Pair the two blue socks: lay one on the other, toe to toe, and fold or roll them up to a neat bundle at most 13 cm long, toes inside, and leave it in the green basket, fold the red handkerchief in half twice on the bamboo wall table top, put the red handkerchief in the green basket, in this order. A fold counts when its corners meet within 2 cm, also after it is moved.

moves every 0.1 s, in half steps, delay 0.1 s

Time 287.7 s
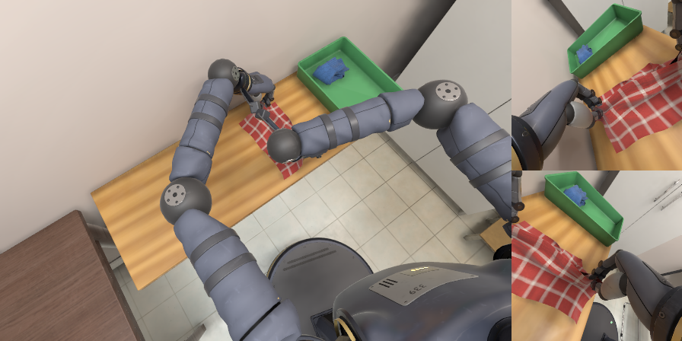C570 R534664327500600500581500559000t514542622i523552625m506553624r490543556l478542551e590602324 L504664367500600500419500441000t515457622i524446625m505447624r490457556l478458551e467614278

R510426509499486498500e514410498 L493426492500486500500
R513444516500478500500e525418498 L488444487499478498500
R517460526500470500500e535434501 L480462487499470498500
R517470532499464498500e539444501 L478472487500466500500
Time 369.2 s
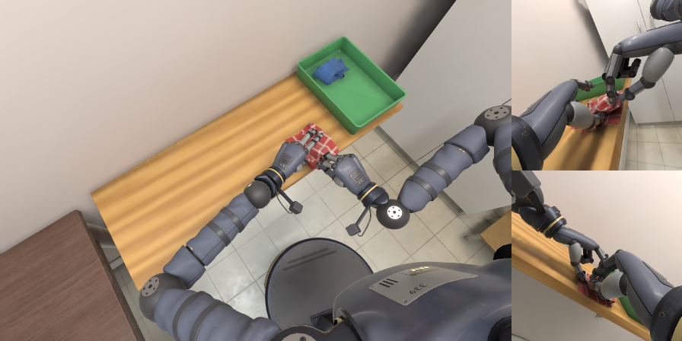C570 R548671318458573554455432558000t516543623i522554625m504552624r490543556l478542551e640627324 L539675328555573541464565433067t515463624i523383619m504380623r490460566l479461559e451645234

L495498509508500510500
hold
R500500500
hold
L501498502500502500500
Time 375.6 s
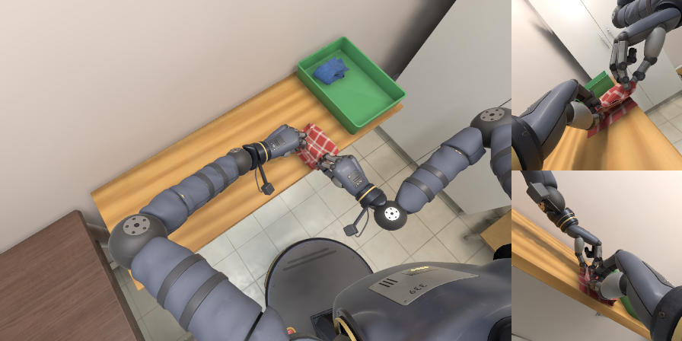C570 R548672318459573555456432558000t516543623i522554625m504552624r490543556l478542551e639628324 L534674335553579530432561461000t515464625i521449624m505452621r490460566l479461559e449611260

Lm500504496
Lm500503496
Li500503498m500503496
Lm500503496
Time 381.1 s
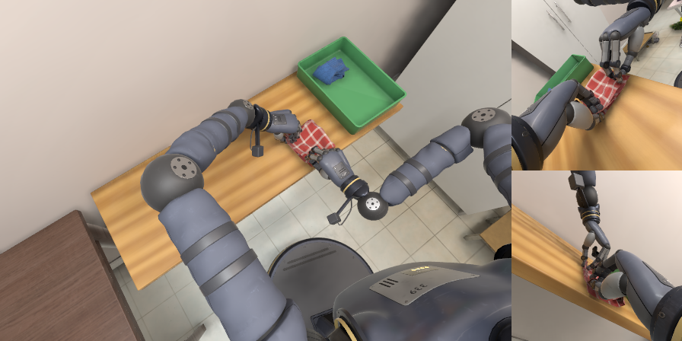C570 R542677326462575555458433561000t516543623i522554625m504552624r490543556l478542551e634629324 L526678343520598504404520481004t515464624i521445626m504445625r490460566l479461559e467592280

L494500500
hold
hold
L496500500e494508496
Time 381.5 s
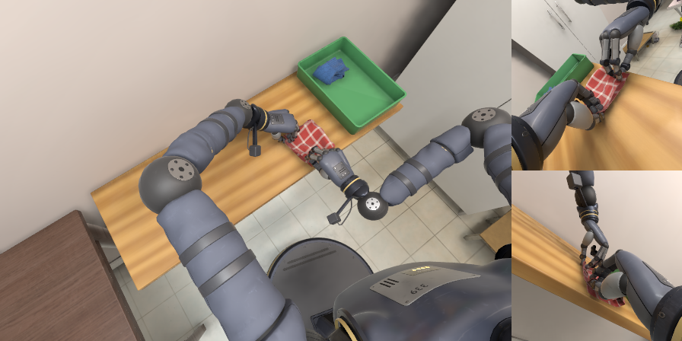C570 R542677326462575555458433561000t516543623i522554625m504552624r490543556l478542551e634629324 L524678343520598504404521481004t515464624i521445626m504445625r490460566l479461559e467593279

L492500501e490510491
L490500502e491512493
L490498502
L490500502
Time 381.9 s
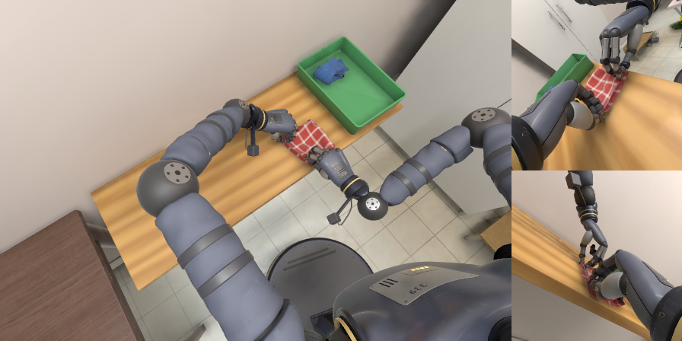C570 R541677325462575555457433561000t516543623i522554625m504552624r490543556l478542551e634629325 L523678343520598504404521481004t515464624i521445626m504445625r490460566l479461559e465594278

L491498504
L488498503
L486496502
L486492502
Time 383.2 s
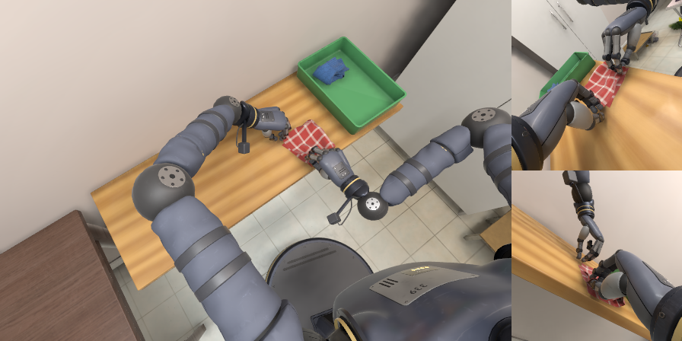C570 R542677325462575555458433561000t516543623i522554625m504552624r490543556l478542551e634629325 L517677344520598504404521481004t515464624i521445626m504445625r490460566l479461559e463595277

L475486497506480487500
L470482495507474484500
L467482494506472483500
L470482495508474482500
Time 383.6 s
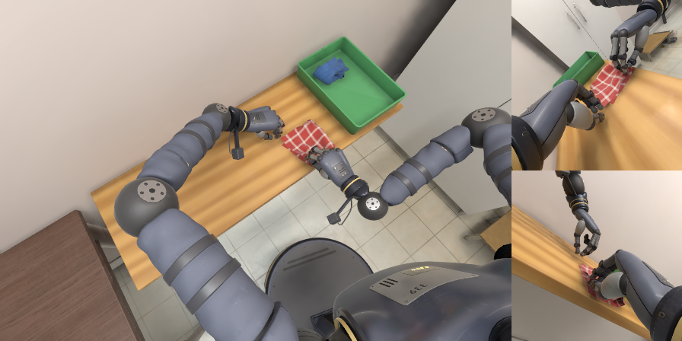C570 R542677326462575555458433561000t516543623i522554625m504552624r490543556l478542551e634629324 L512673344528595510410530469004t515464624i521445626m504445625r490460566l479461559e456595270

L474486495507476484500
L479488496504482488500
L488494498501490493500
hold
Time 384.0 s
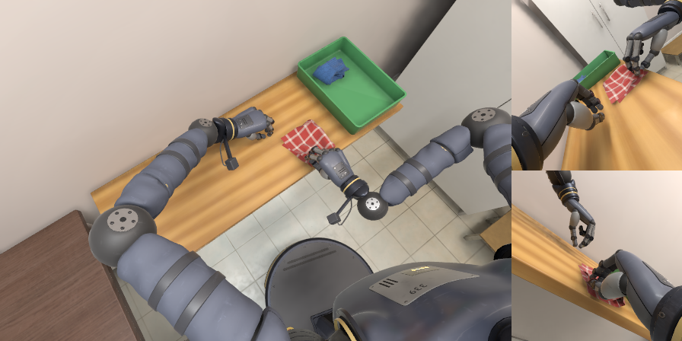C570 R541677325462575555457433561000t516543623i522554625m504552624r490543556l478542551e634629324 L507670343536591520420541456004t515464624i521445626m504445625r490460566l479461559e448598260

hold
hold
L515504494505490496500
L530508488509480490500
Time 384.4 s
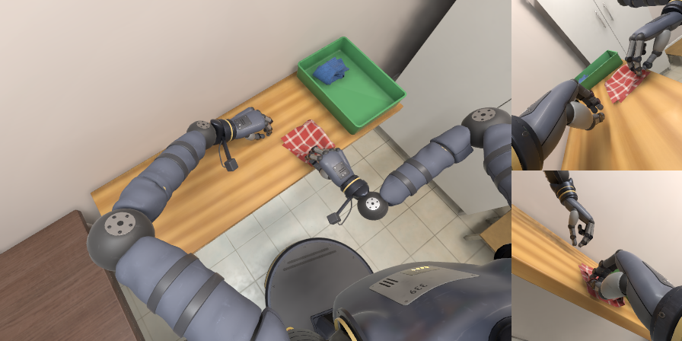C570 R542677326462575555458433561000t516543623i522554625m504552624r490543556l478542551e634629324 L506670344537591521422542455004t515464624i521445626m504445625r490460566l479461559e448599259

L535510486510474487500
L537510485510472487500
L539512484513470488500
L537512485513470488500
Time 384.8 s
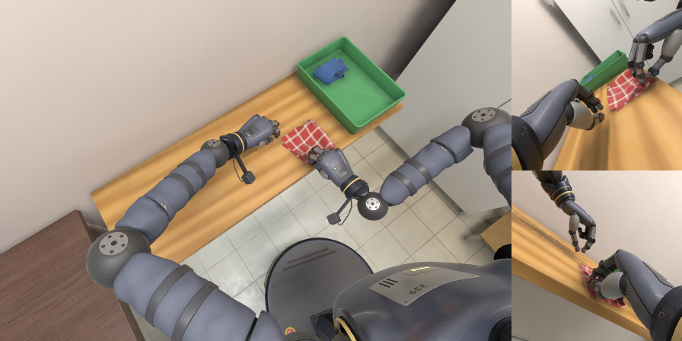C570 R541677325462575555457433561000t516543623i522554625m504552624r490543556l478542551e634629324 L514672341539586534435552445004t515464624i521445626m504445625r490460566l479461559e444608252

L532512487511474489500
L525510492509480490500
L521510498504488494500
L520512502
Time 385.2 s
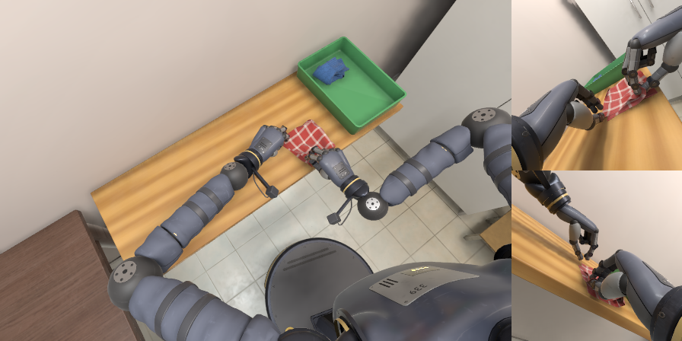C570 R541677325462575555457433561000t516543623i522554625m504552624r490543556l478542551e634629324 L521674339537579548451561438004t515464624i521445626m504445625r490460566l479461559e444628241

L515512505
L510512503
L504512500
L500512500
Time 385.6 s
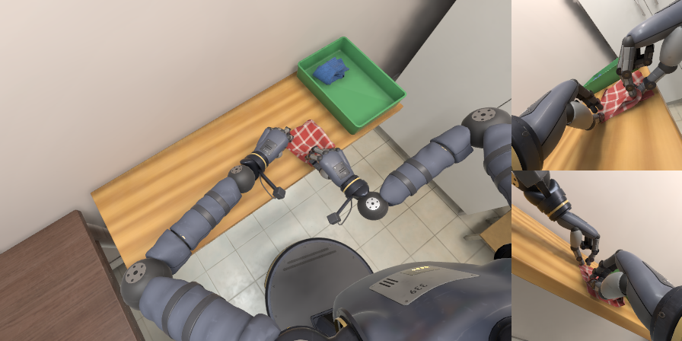C570 R542677326462575555458433561000t516543623i522554625m504552624r490543556l478542551e634629325 L524677340537579549452561437004t515464624i521445626m504445625r490460566l479461559e447633241

L500508500
hold
hold
R501500497t503522490m501491495
R505498496t501508496i500498499m501502499r500499502l500499501
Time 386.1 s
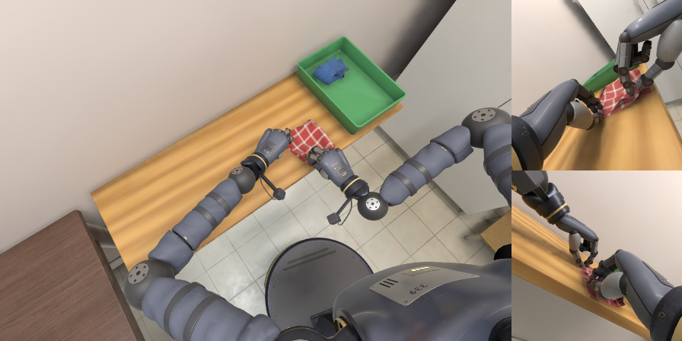C570 R542677325462575555458433561000t516543623i522554625m504552624r490543556l478542551e634629325 L524678340537579549452561437002t515462624i521445626m504445625r490460566l479461559e447634241

R508496493t499481502i502519502m502522502r500499504l500499503
R507496491t499462502i501531501m501535502r500498508l501497506
R507498491t499461502l501498507
R508500488t500474500i500519498m500518499
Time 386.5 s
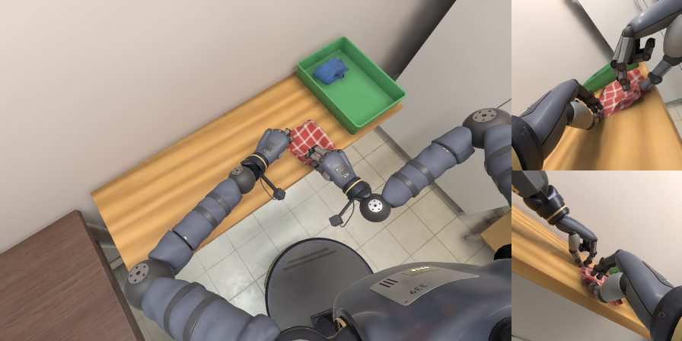C570 R543676324462574555458433561029t515528624i524572627m506573626r490541561l478540554e635629324 L524678340537579549452561437002t515462624i521445626m504445625r490460566l479461559e447634241

R510504487t500475499r500500502
R510506487t500474499r500500502
R507498491t500493499i500501500
R506498489t500503500
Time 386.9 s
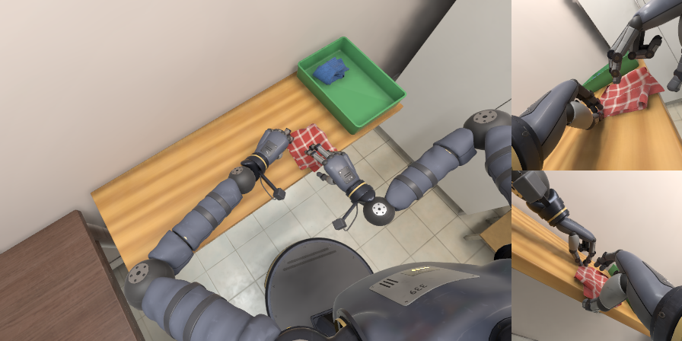C570 R545676322462575555458433561076t515499624i524590625m506590625r490540565l479539559e636630324 L524678340537579549452561437001t515461624i521445626m504445625r490460566l479461559e447634241

R507498491t500506501
R506498493
R503500497499500498500e497494503
R502502499497500497500
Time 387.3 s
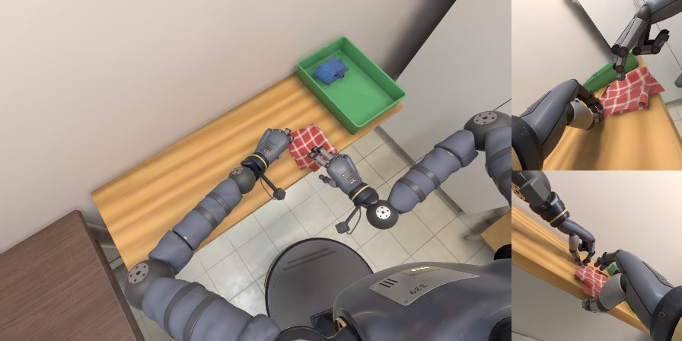C570 R546675320462574555458433561073t515502624i524590625m506591625r490540566l479539559e637631323 L524678340537579549452561437002t515461624i521445626m504445625r490460566l479461559e447634241

R500504500494500496500
R502504499494500496500
R502504499494500496500
R500504500494500496500
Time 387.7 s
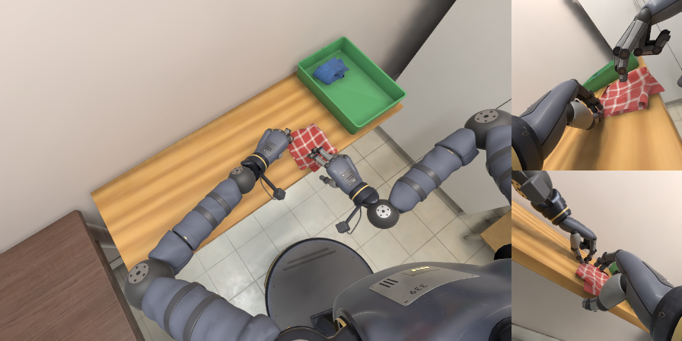C570 R546676319464577552456437563073t515503624i524590625m506591625r490540566l479539559e637630324 L524678340537579549452561437001t515461624i521445626m504445625r490460566l479461559e447634241

R500504500494500496500
R500502500494500496500
R500502500494500496500
R500504500494500496500
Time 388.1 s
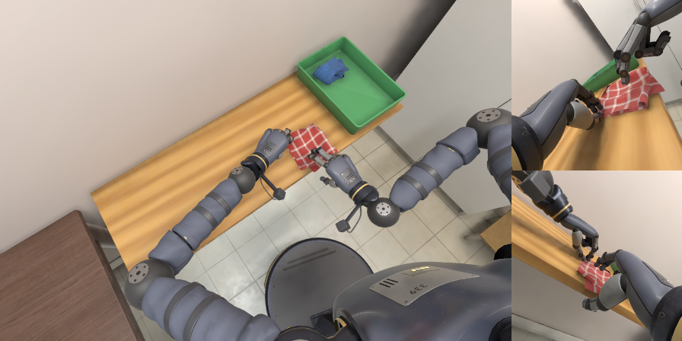C570 R546677319466581548454441566073t515503624i524590625m506591625r490540566l479539559e637629324 L524678340537579549452561437001t515461624i521445626m504445625r490460566l479461559e447634241

R502504499494500496500
R502504499
R500502500497500499500
hold
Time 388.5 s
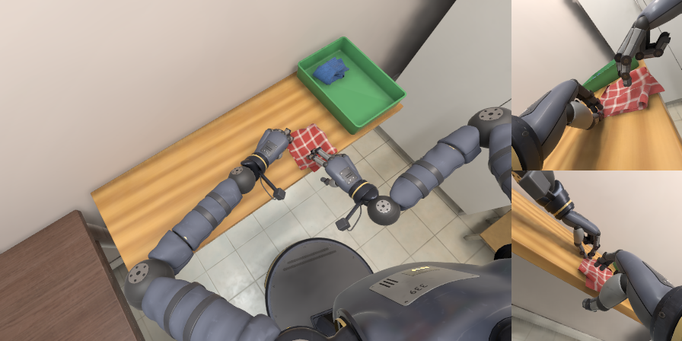C570 R547678319468583545452445568073t515503624i524590625m506591625r490540566l479539559e638628324 L524678340537579549452561437001t515461624i521445626m504445625r490460566l479461559e447634241

hold
R492500501504500488500e473490509
R483502505507502474500
R475504508509502468500
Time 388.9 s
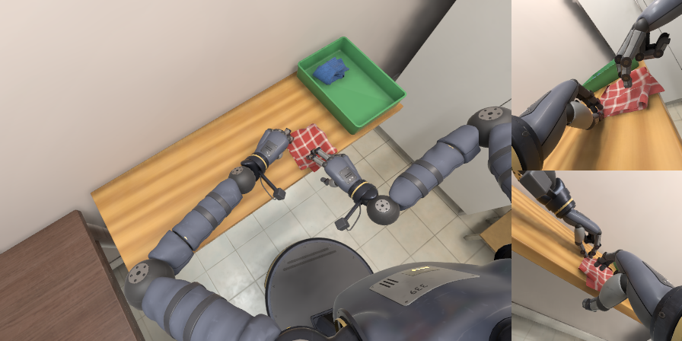C570 R546678319472584545450447568073t515503624i524590625m506591625r490540566l479539559e635627325 L524678340537579549452561437002t515461624i521445626m504445625r490460566l479461559e447634241

R474504506508502467500
R480504504508502471500
R486504502506502478500e456492503
R492508501502500488500
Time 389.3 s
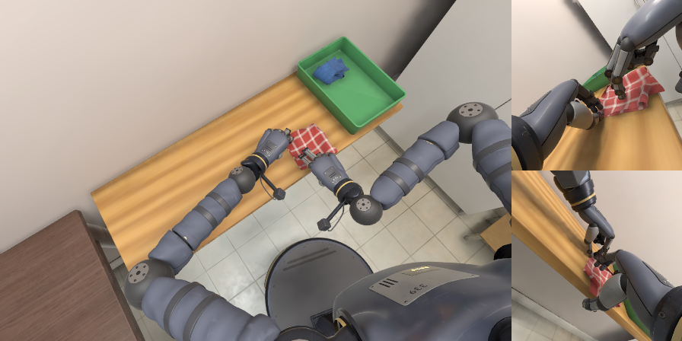C570 R542679320493586551440455566073t515503624i524590625m506591625r490540566l479539559e623626326 L524678340537579549452561437001t515461624i521445626m504445625r490460566l479461559e447634241

R498512501500500496500
R500514500
R500512500
R502508499
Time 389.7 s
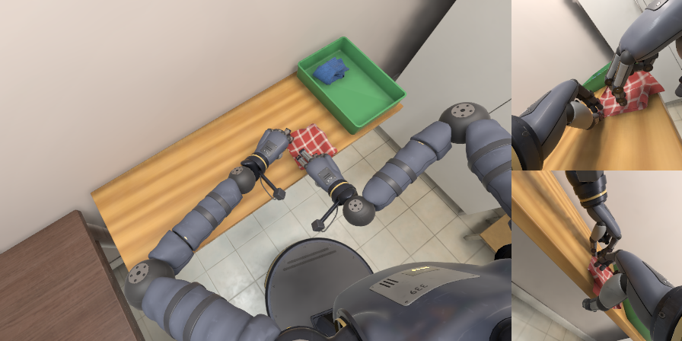C570 R541682321498585552437458566073t515503624i524590625m506591625r490540566l479539559e619626326 L524678340537579549452561437001t515461624i521445626m504445625r490460566l479461559e447634241

R506506498
R509504494
R509502494
R509500494
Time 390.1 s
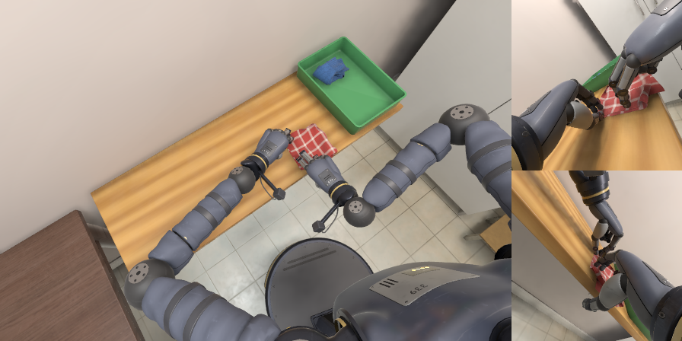C570 R542683320498585552437458566073t515503624i524590625m506591625r490540566l479539559e620628326 L524678340537579549452561437001t515461624i521445626m504445625r490460566l479461559e447634241

R510500494
R510500494
R509500496
R509500496
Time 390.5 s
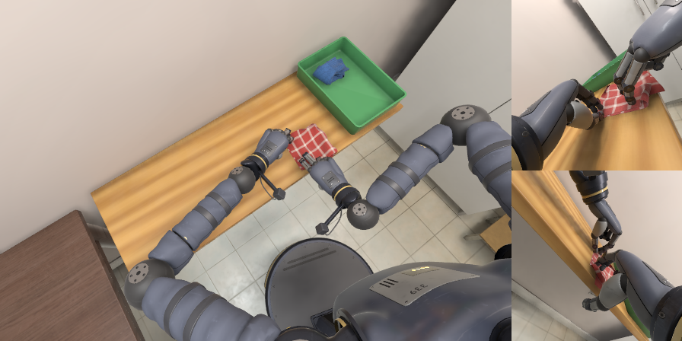C570 R544683319498585552437458566073t515503624i524590625m506591625r490540566l479539559e621628326 L524678340537579549452561437001t515461624i521445626m504445625r490460566l479461559e447634241

R509500496
hold
R501500497
hold
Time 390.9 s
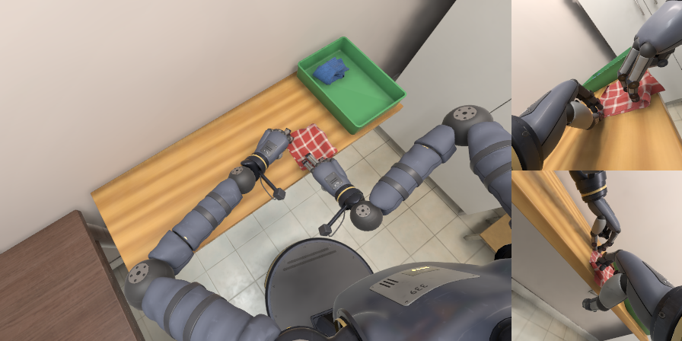C570 R546683318498585552438458566073t515503624i524590625m506591625r490540566l479539559e623628326 L524678340537579549452561437001t515461624i521445626m504445625r490460566l479461559e447634241

hold
R496500502
R494500502
R496504502
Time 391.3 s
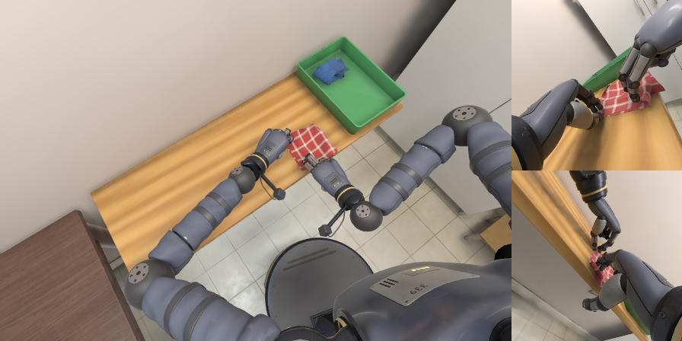C570 R546683318498585552438458566073t515503624i524590625m506591625r490540566l479539559e622628326 L524678340537579549452561437001t515461624i521445626m504445625r490460566l479461559e447634241

R498506501
hold
hold
R504504498e499496503
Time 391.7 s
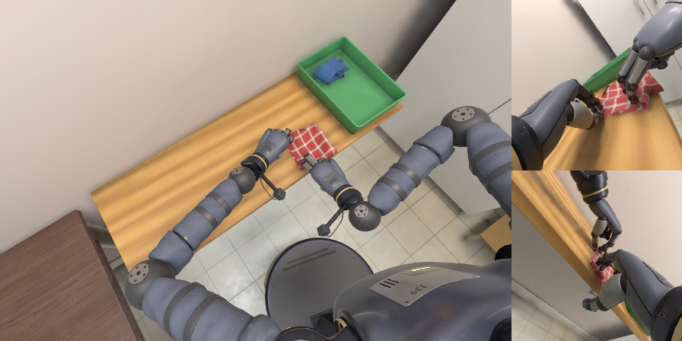C570 R545683318497585552438458566073t515503624i524591625m506591625r490540566l479539559e622629325 L524678340537579549452561437001t515461624i521445626m504445625r490460566l479461559e447634241

R507502497
R509502494
R509502494i500497501
R509502494
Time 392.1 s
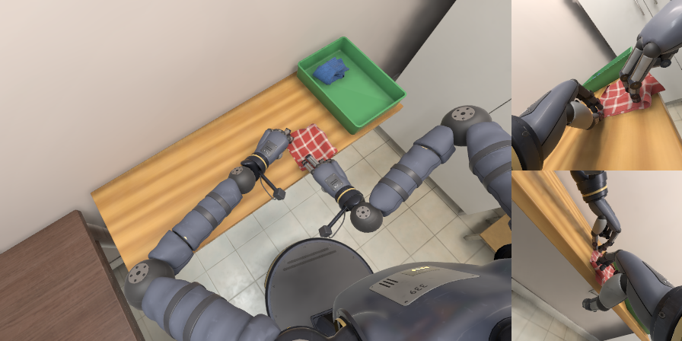C570 R546684317497585552438458566074t515503624i524593625m506591625r490540566l479539559e622628326 L524678340537579549452561437001t515461624i521445626m504445625r490460566l479461559e447634241

R509502494i500496501
R509502494i500495500
R509502494
Ri499494500
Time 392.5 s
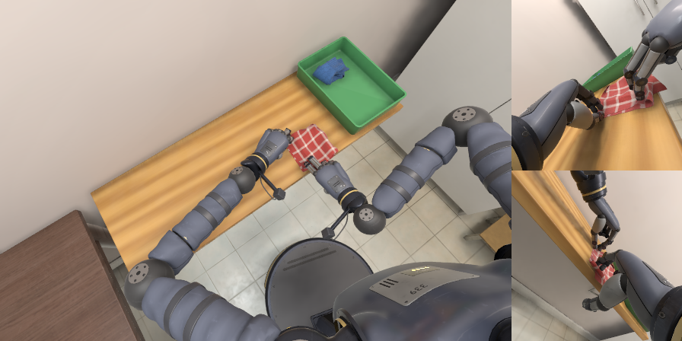C570 R548684316497585552438458566074t515503624i524592625m506591625r490540566l479539559e623629325 L524678340537579549452561437001t516461624i521445626m504445625r490460566l479461559e447634241

hold
Ri500494501
hold
R502502499
R505502496
R509502494
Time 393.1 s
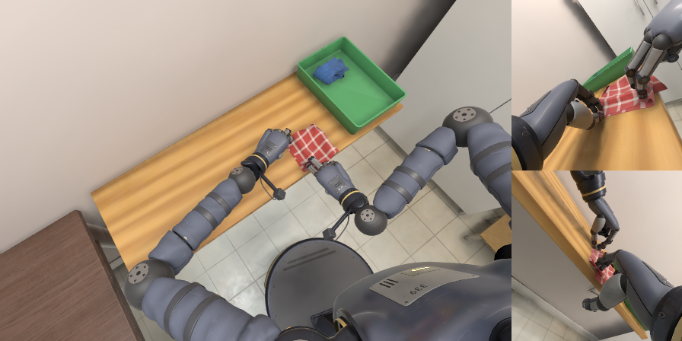C570 R548683315497585552438458566073t515503624i524591626m506591625r490540566l479539559e623629325 L524678340537579549452561437001t516461624i521445626m504445625r490460566l479461559e447634241

R509502494i500494500
R506498493
R500492494
R496486495
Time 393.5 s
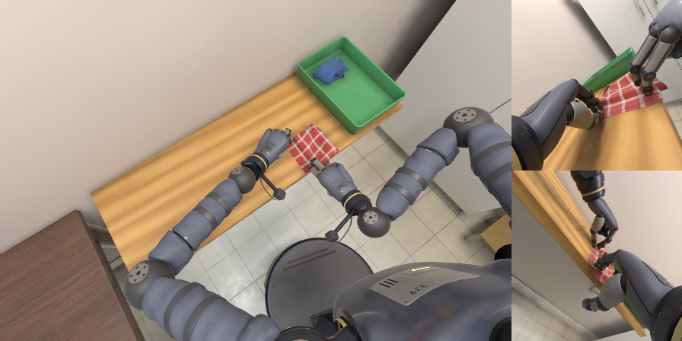C570 R550683314498585552438458566071t515503624i524588625m506591625r490540566l479539559e624629325 L524678340537579549452561437001t516461624i521445626m504445625r490460566l479461559e447634241

R491488495i500501500e486494502
R490498491i500504500
R494508491i500504500
R500512496i500503500
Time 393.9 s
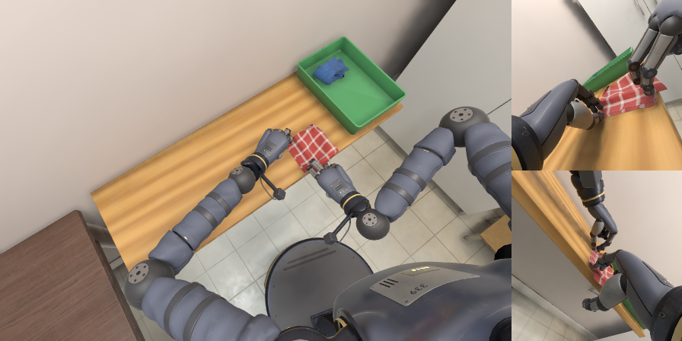C570 R548682312498585552437458566072t515503624i524588626m506591625r490540566l479539559e621629325 L524678340537579549452561437001t516461624i521445626m504445625r490460566l479461559e447634241

R504512498
R504510498
R502506499
hold
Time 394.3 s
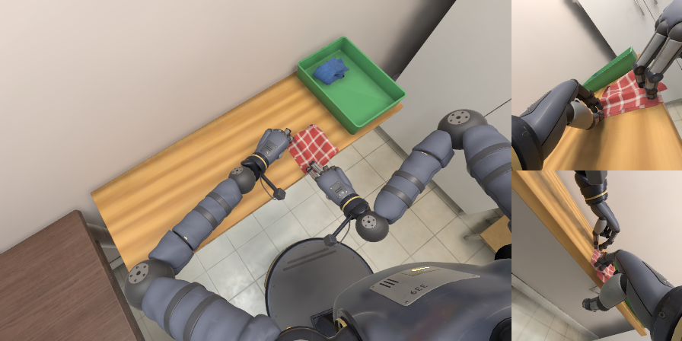C570 R549684312497585552438458566073t515503624i523592625m506591625r490540566l479539559e621631325 L524678340537579549452561437002t515461624i521445626m504445625r490460566l479461559e447634241

hold
R500494500i501498500 L498492501
R500484500 L497482499
R497480503501500497500 L493480499502500499500
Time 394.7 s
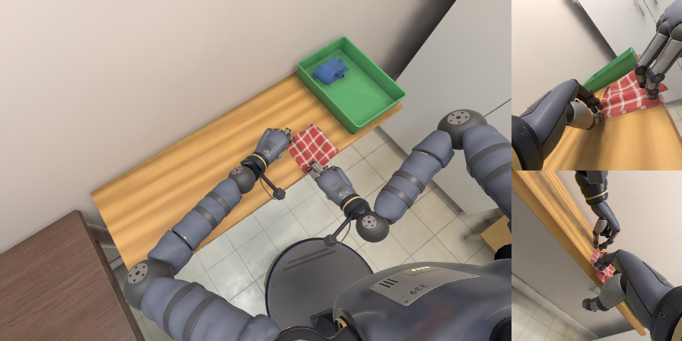C570 R549683312498585552438458566073t515503624i524590625m506591625r490540566l479539559e621631325 L524677340537579549452561437003t515463624i521445626m504445625r490460566l479461559e447634241

R494482507502500495500 L486484497504502498500
R486490512503500490500e479484506 L472490496505504496500
R480496519504502488500 L462496498505504496500
R478498520506502487500 L460498497505504496500
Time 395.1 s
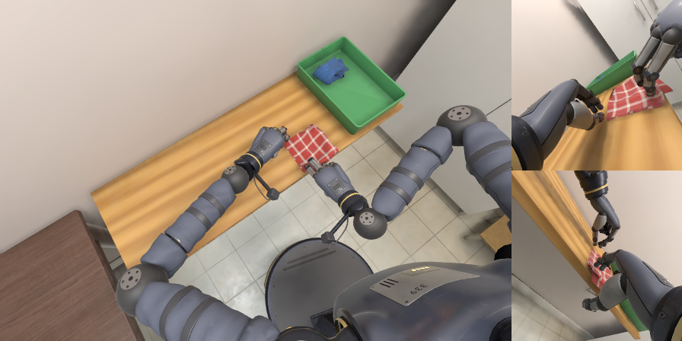C570 R547680314502584554436460565072t515503624i524590625m506591625r490540566l479539559e619628326 L520674339540577550452564440003t515463624i521445626m504445625r490460566l479461559e445631239

R481498516506502487500 L462496496505506496500
R489502509505500491500 L473498498505504496500
R495508504 L483500500504502498500
R499512503 L489502500502502499500
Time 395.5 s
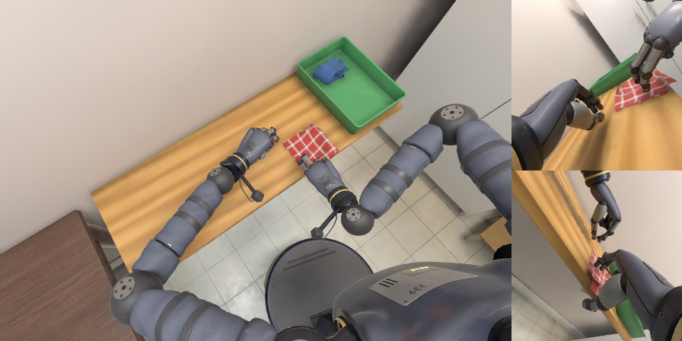C570 R543680317509582557433463564072t515503624i524590625m506591625r490540566l479539559e614627326 L512674339544574551453567443003t515463624i521445626m504445625r490460566l479461559e443630236

R501512502 L489502500
R500514500 L491502499500502500500
R500514500 L491502499502502499500
hold
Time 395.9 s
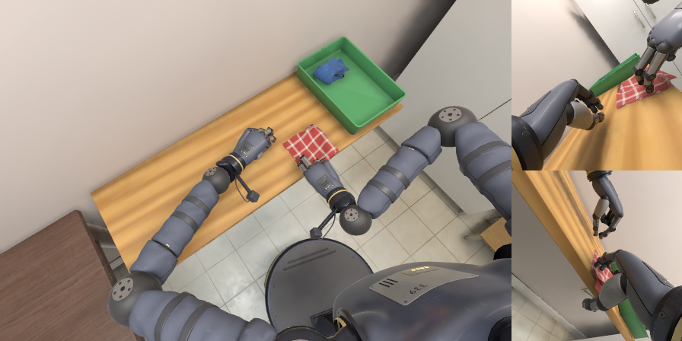C570 R543683317509582557433463564073t515503624i524590625m506591625r490540566l479539559e614628325 L510674339544573551452568445003t515463624i521445626m504445625r490460566l479461559e443630235

R502504499499500498500
hold
Ri500499500
L500500500
R504504498
R508502499
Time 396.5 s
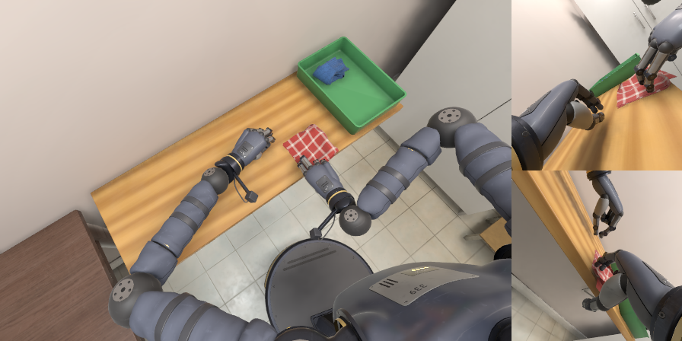C570 R543683317509582557433463564073t515503624i523591625m506591625r490540566l479539559e614629325 L510674339545573552452568445003t515463624i521445626m504445625r490460566l479461559e443630235

R512502497i501497501
R512502497 L500500500
R512502497e503494503
R512502497i500495501
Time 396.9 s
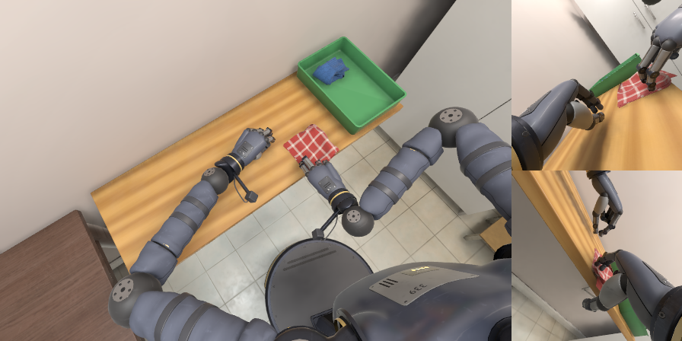C570 R545683317509582557433463564074t515503624i524593625m506591625r490540566l479539559e615629325 L510674339545573552452568445003t515463624i521445626m504445625r490460566l479461559e443630235

R512502497
R512502497i500494500
hold
hold
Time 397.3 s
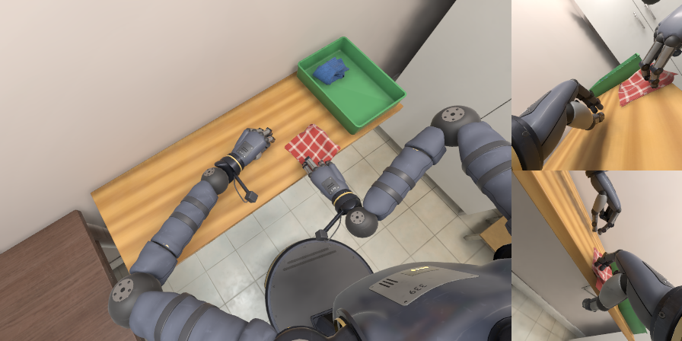C570 R547683316509582557433463564073t515503624i524591626m506591625r490540566l479539559e616628325 L510674339545573552452568445003t515463624i521445626m504445625r490460566l479461559e443630235

hold
hold
R502488499
R502474499
R506468504498500501500i500499500
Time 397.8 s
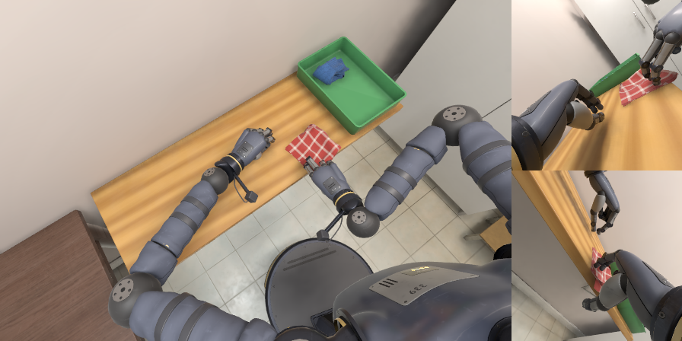C570 R548681316509582557433463564071t515503624i524587625m506591625r490540566l479539559e616628326 L510674339545573552452568445003t515463624i521445626m504445625r490460566l479461559e443630235

R510472509497498503500i500503500
R519482516492490512500e558468511
R529490525484484519500e597458510
R538496530479482524500e623456500
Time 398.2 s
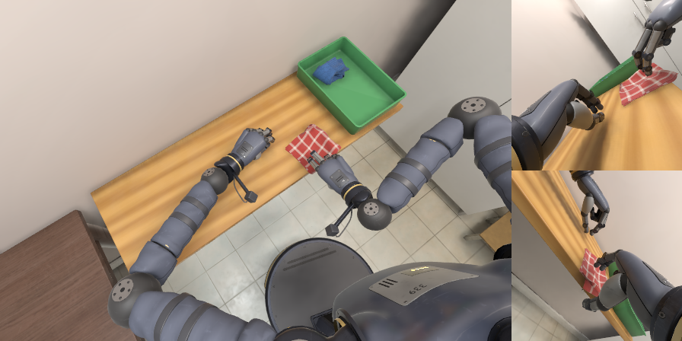C570 R550676318502585553432462563072t515503624i524589625m506591625r490540566l479539559e623623328 L509674339545573552452568445003t515463624i521445626m504445625r490460566l479461559e443630235

R541498531480480525500e633456487
R540496534480480525500
R539496532480480525500
R535498529483482522500
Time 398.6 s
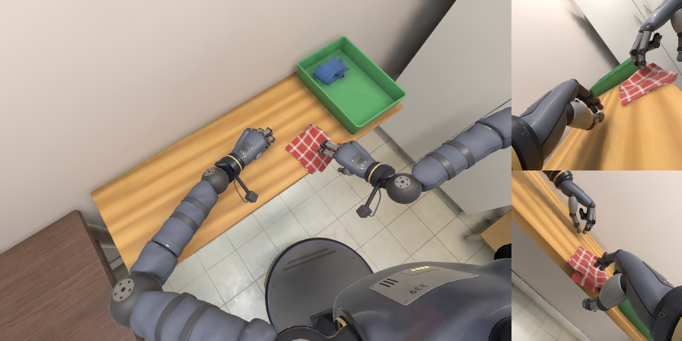C570 R558676325479590538431459559072t515503624i524590625m506591625r490540566l479539559e651613325 L510674339545573552452568445003t515463624i521445626m504445625r490460566l479461559e443630235

R529500523485486517500
R516498513491492510500
hold
hold
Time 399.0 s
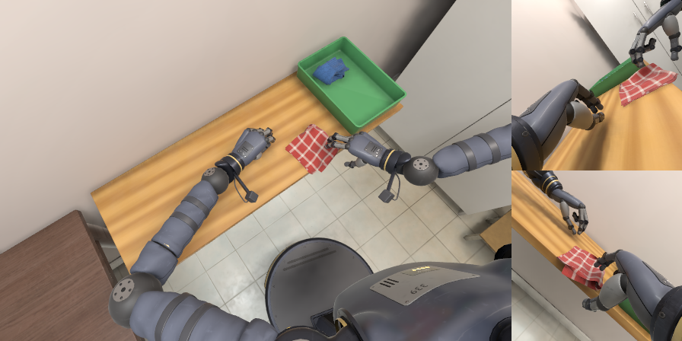C570 R563675329466590528430456557072t515503624i524590625m506591625r490540566l479539559e668609317 L510674339545573552452568445003t515463624i521445626m504445625r490460566l479461559e443630235

hold
Lt506498500i500495500m500494499
hold
Li500495500m500494499
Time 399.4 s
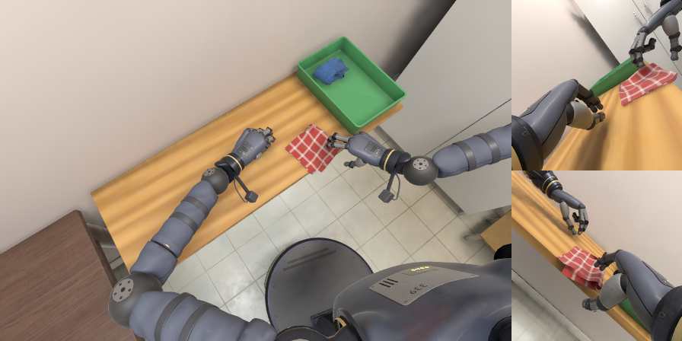C570 R563675329466590528430456557072t515503624i524590625m506591625r490540566l479539559e668609317 L510674339545573552452568445005t518462624i521443625m504442625r490460566l479461559e443630235

Li500495500m500493501
Li500495500m500492501
Li500495499m500492501
Li500494500m500492501
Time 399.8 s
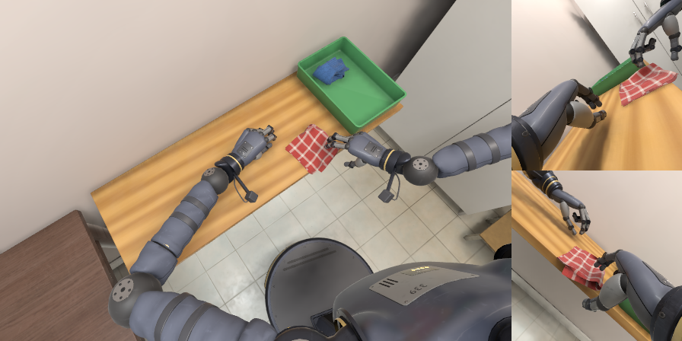C570 R563675329466590528430456557072t515503624i524590625m506591625r490540566l479539559e668609317 L510674339545573552452568445012t521461624i521436625m504433625r490460566l479461559e443630235

Li500493500m500491500
Li500491501m500491501
Li500491500m500491500
Li500492500m500491500
